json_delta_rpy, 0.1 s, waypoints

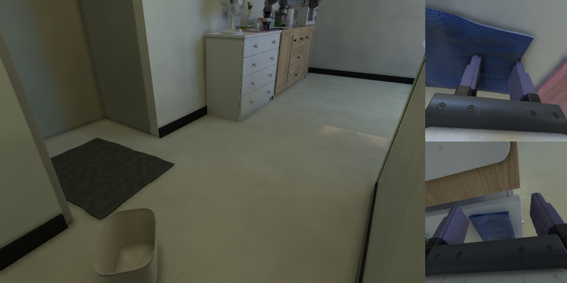R 530 62 892, 0 0 -100, -94 -34 0, 94. L 474 321 819, -1 0 -100, -33 94 0, 43. Base. Camera -1560 2279 966, 75 -47 -47, -54 -84 -1

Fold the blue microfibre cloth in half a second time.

{"right": {"position": {"x": -0.1, "y": -1.0, "z": 0.3}, "rotation": {"roll": -0.4, "pitch": 0.1, "yaw": -0.3}}, "left": {"position": {"x": 2.2, "y": -7.2, "z": -2.1}, "rotation": {"roll": -0.1, "pitch": -0.4, "yaw": 0.4}, "grip": 0.36}, "base": {"forward": 0.2, "left": -0.5, "turn_left": 0.0}}
